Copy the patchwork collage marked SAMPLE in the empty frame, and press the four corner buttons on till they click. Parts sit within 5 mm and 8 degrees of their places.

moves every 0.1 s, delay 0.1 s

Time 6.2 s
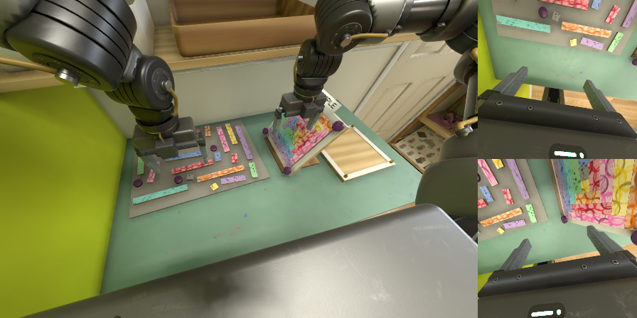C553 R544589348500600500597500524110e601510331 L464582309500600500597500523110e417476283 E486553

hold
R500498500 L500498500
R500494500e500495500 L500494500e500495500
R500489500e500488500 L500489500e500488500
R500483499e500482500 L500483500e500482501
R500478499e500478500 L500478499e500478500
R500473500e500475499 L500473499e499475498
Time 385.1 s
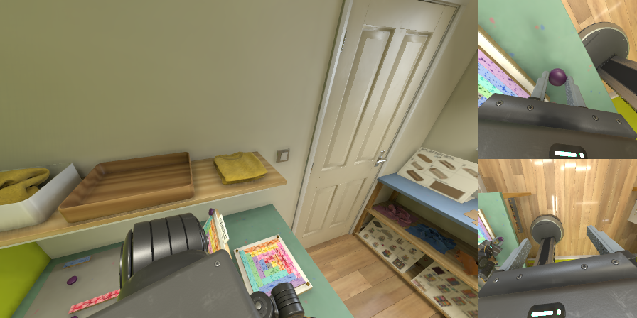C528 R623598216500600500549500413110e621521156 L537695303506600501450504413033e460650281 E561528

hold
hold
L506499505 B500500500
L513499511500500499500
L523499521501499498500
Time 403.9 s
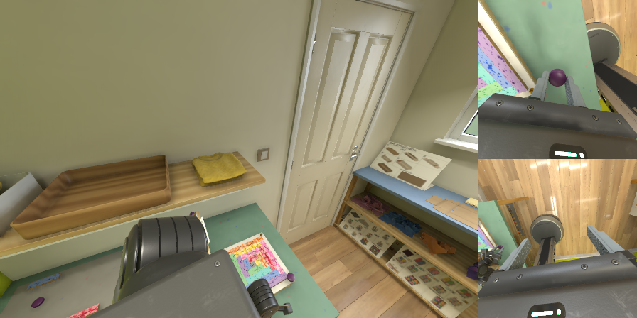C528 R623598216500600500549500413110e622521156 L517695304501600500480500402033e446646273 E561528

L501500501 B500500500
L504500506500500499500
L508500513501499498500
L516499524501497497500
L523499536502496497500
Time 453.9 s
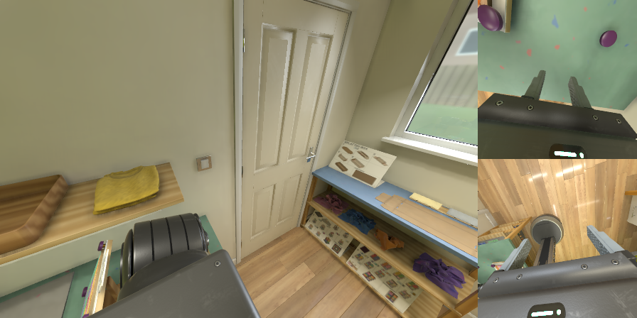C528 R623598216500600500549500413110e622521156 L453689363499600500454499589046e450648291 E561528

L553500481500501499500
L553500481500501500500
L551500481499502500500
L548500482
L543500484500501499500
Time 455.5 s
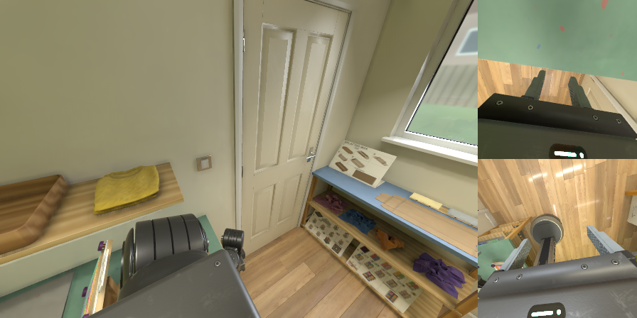C528 R623598216500600500549500413110e621521155 L495689347500600500457500590046e449648289 E561528

B455499519
B445499523
R494497498 L495499498 B441499524
B444499522
B453499520
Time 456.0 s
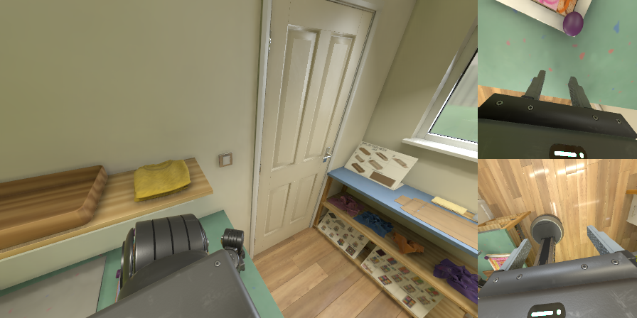C528 R623598216500600500549500413110e623521156 L496689347500600500457500590046e451648290 E561528

R504502500 B467499514
B483500506
hold
hold
hold
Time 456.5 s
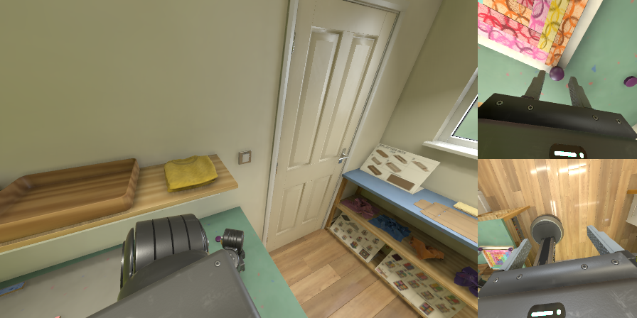C528 R623598216500600500549500413110e623521156 L496689347500600500457500590046e451648290 E561528

hold
hold
hold
hold
hold
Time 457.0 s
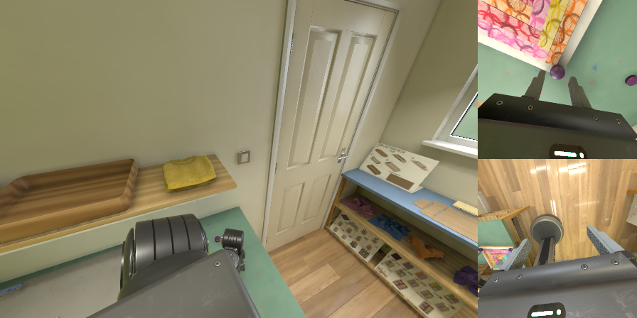C528 R623598216500600500549500413110e622521156 L495689347500600500457500590046e450648290 E561528

hold
hold
L501504501
L502509502
L502515502
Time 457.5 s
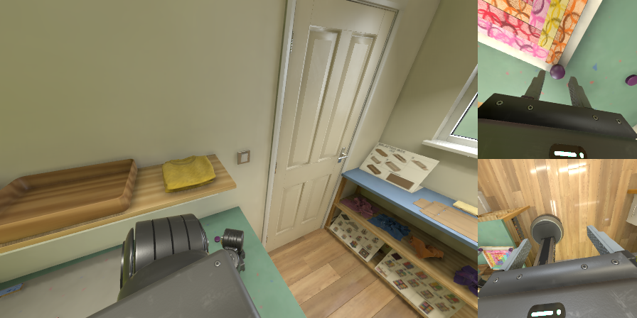C528 R623598216500600500549500413110e622521155 L495690347500600500457500590046e450648289 E561528

L501516501
L501515500
L500511500
L500506500
hold
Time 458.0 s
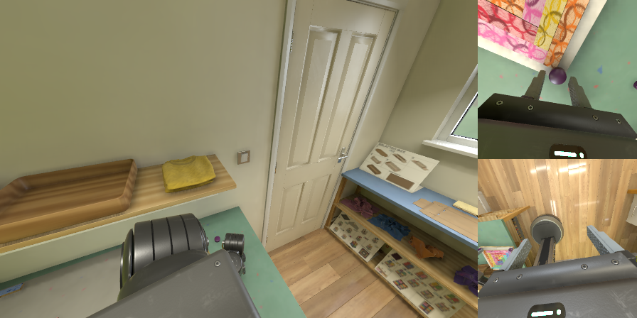C528 R623598216500600500549500413110e622521155 L496697348500600500457500590046e454649286 E561528

hold
hold
L500500500500500500479
hold
hold
hold
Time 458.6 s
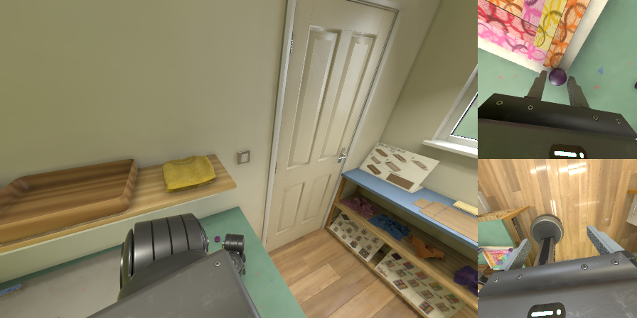C528 R623598216500600500549500413110e622521155 L496697348500600500457500590035e454649286 E561528

hold
hold
hold
L499500500500500500490
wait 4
L504500502
L508500504
L515499507
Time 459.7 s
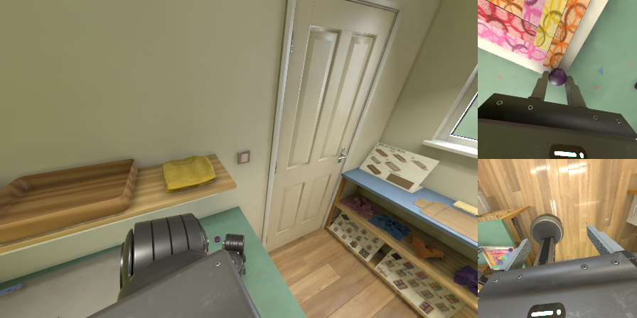C528 R623598216500600500549500413110e622521155 L496698348499600500457500590033e454649286 E561528

L519499510500499499500
L521499512501498499500
L521499512
L521499512501498500500
L520498512
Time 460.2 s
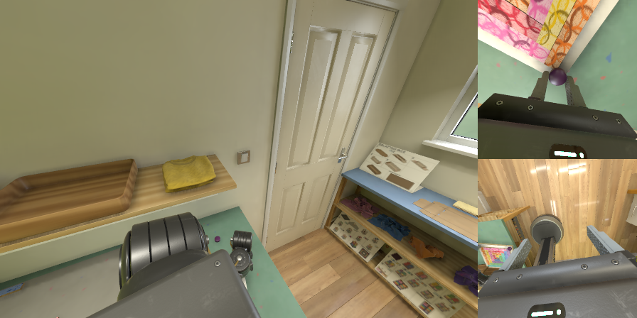C528 R623598216500600500549500413110e622521155 L505698352499600500456500590033e459650292 E561528

L520498512501498499500
L520498512501498499500
L520499513
L519498515501498500500
L516499517500498499500
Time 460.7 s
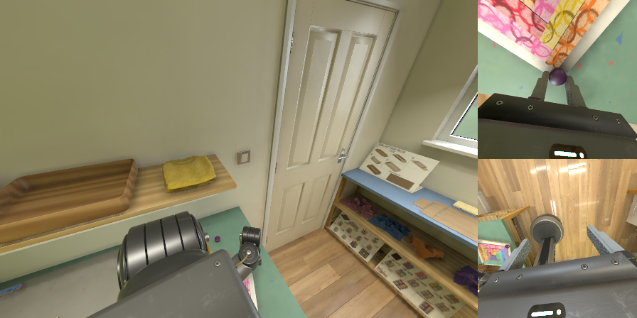C528 R623598216500600500549500413110e622521155 L513698357499600500454500589033e466650299 E561528

L514498519501498499500
L511498519
L508498520501498500500
L504498521
L501498521
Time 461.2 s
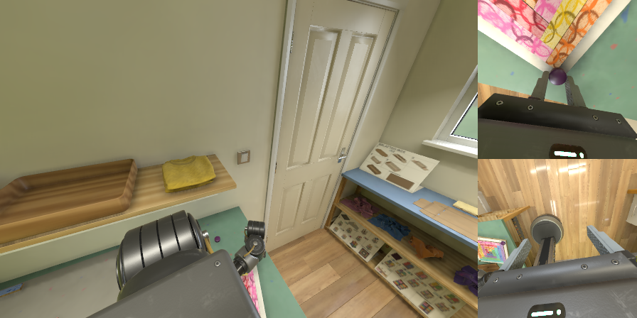C528 R623598216500600500549500413110e622521155 L519699366499600499451500587033e474649305 E561528

L498498521501499500500
L497499521
L496499521501499499500
L497499521501499499500
L496499520501499500500
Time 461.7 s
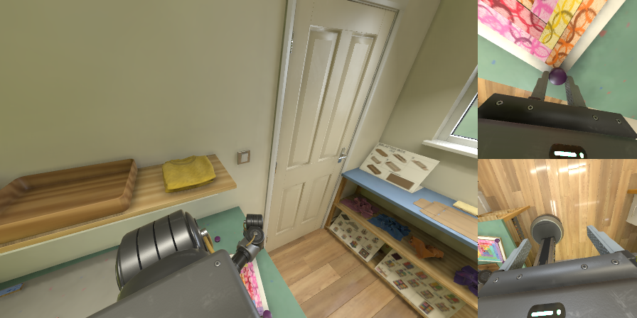C528 R623598215500600500549500413110e622521155 L518700375500600499450500586033e480648310 E561528

L496499520
L496499521501499500500
L496499521501499500500
L496499521
L495500521501499500500
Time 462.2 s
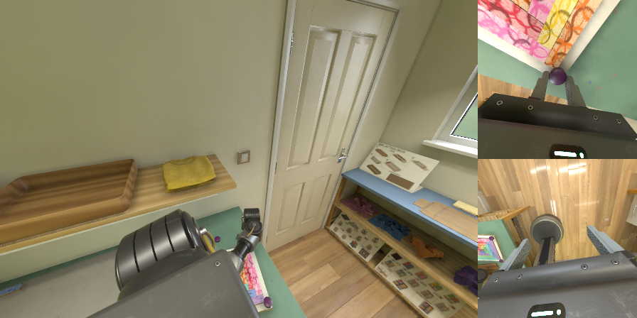C528 R623598216500600500549500413110e622521155 L516700386500600499447501585033e485646317 E561528

L495500521
L496501519
L497501516
L497501512
L498501509
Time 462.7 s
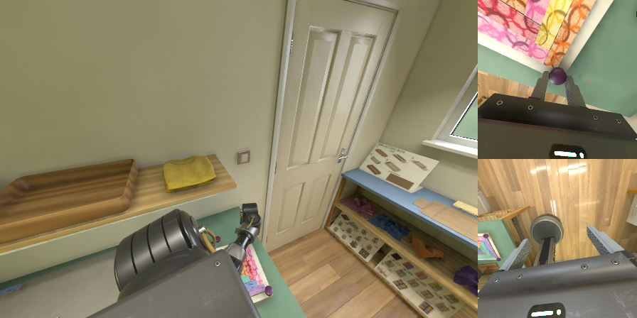C528 R623598216500600500549500413110e622521156 L514700394500600499446501584033e489643323 E561528

hold
hold
L499501502
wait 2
L499502502
L499502502501500501511
hold
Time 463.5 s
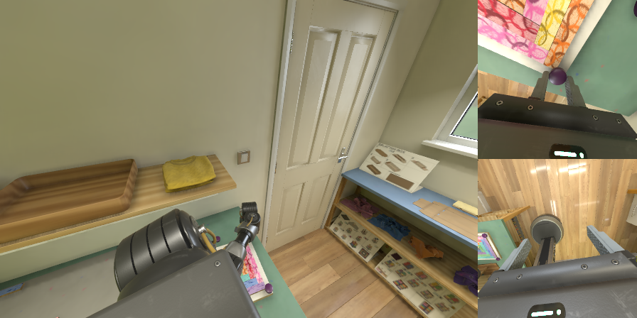C528 R623598216500600500549500413110e622521156 L514700395500600499447501585033e489642325 E561528

hold
hold
L499501499
L496493498
L492486499500501500500
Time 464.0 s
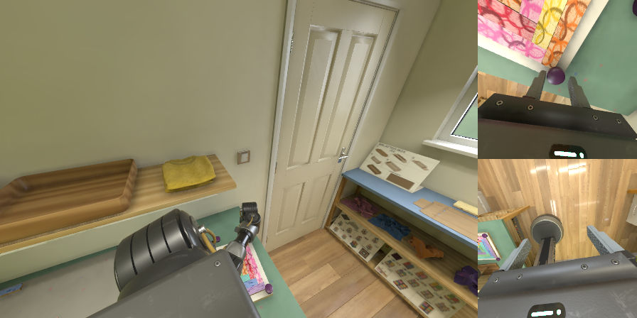C528 R623598215500600500549500413110e622521155 L513701395499600500447500585044e489642324 E561528

L482486501500508500500
L472492502500516500500
L465498502500522500500
L465500503500524500500
L465500502499525500500
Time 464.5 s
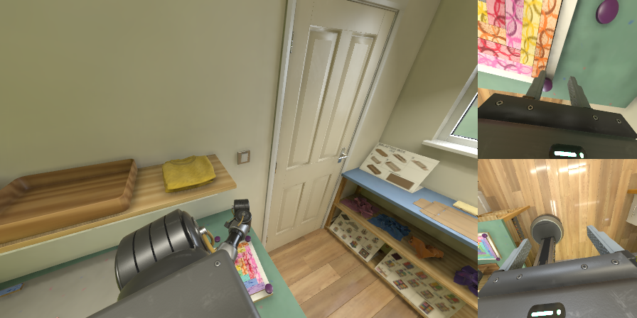C528 R623598215500600500549500413110e622521155 L502696396500600501467499594044e482643323 E561528

L465499502500525500500
L464500502500525500500
L465500502500525500500
L465500503500525500500
L465500502500524500500
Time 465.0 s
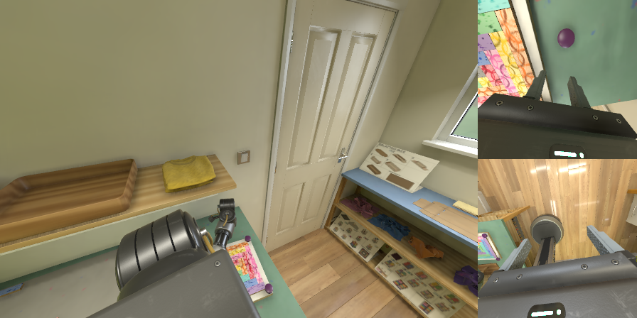C528 R623598216500600500549500413110e622521155 L484696398500600500510500599044e476645321 E561528

L466502502500523500500
L468504502500521501500
L477509502500514501500
L487511501
L495509500500501500500
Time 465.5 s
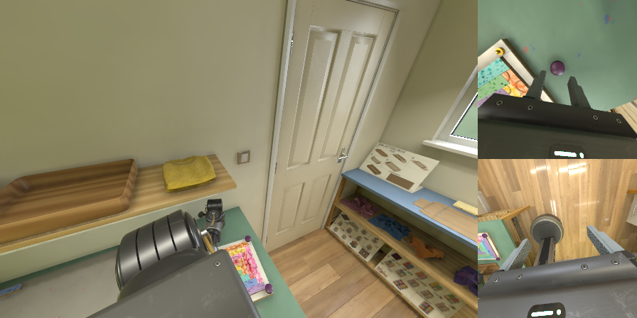C528 R623598216500600500549500413110e622521155 L470698399500600500542500591044e472645321 E561528

hold
hold
hold
hold
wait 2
L501504501
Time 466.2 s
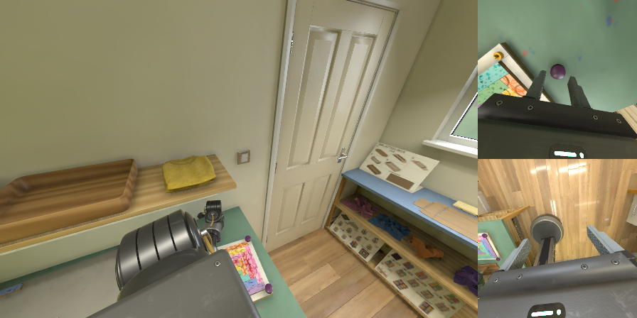C528 R623598216500600500549500413110e622521155 L469700399500600500542500591044e472645321 E561528

L501509501
L501514501
L501515500
L501514500
L501510500
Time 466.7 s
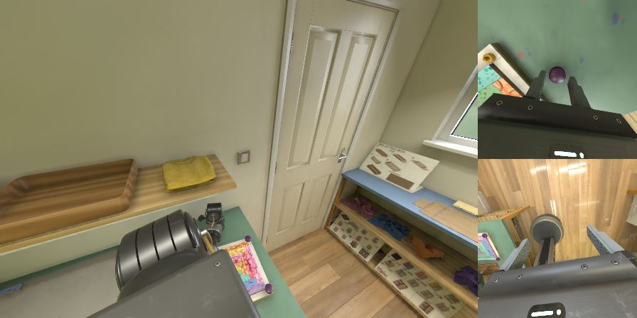C528 R623598216500600500549500413110e622521155 L470705399500600500542500591044e472645322 E561528

L500505500
hold
hold
L500500500500500500481
hold
hold
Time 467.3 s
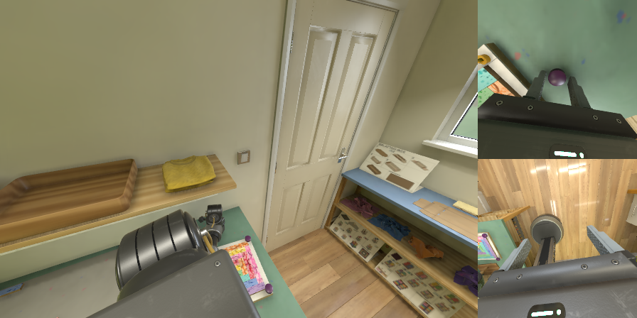C528 R623598216500600500549500413110e622521155 L470707399500600500542500591044e472644322 E561528

hold
hold
hold
L500493500
L500486500
L499478499
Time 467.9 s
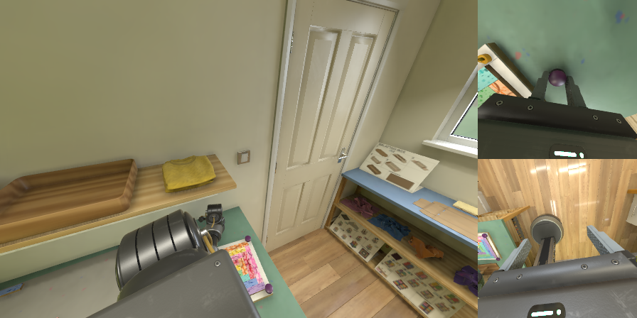C528 R623598216500600500549500413110e622521155 L470707399500600500542500591033e472645322 E561528

L498475497
L494478491
L490485484
L484493474
L479497468
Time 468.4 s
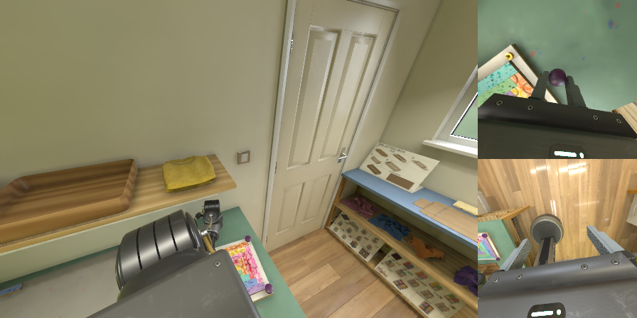C528 R623598216500600500549500413110e622521155 L467696395500600500542500591033e471646318 E561528

L477500464
L478500466e501507470
L481501471
L484501476
L489503483
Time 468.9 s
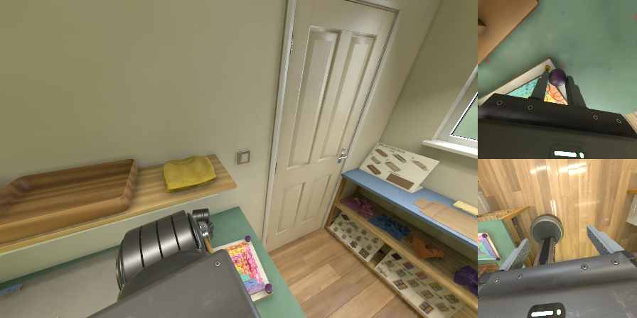C528 R623598216500600500549500413110e622521156 L457696380500600500542500591033e470650304 E561528

L494504490
L497504495
hold
L500500500
hold
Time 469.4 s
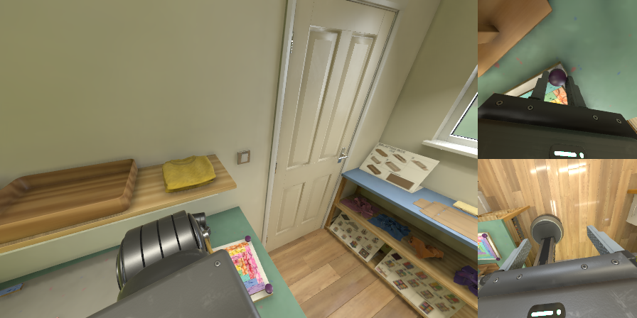C528 R623598216500600500549500413110e622521155 L454697375500600500542500591033e470650299 E561528

hold
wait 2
L500502500
L501505500
L501506500
L500506500
